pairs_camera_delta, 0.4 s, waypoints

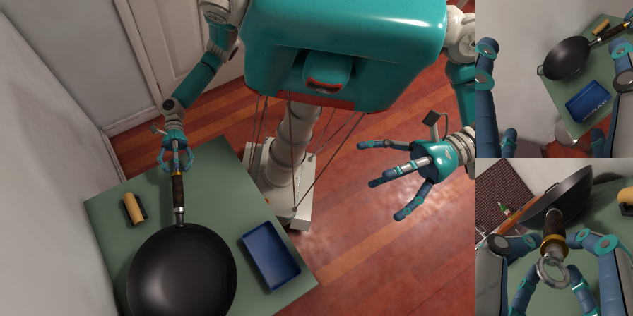R -186 32 882, 15 89 -42, -17 44 88, 37, tips 0 -25 123, 25 0 123, 0 25 123, -25 0 123. L 272 41 550, -90 40 17, -34 -90 28, 126, tips 0 73 123, 73 0 123, 0 -73 123, -73 0 123. Camera 881, 1 -43 -90

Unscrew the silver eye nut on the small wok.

R: position x=+1 y=+2 z=-1 rotation rx=+8.3 ry=+48.9 rz=-23.1 grip=-1 thumb thumb_x=+0 thumb_y=+0 thumb_z=+0 index index_x=+0 index_y=+0 index_z=+0 middle middle_x=+0 middle_y=+0 middle_z=+0 ring ring_x=+0 ring_y=+0 ring_z=+0 | L: position x=+0 y=+0 z=+0
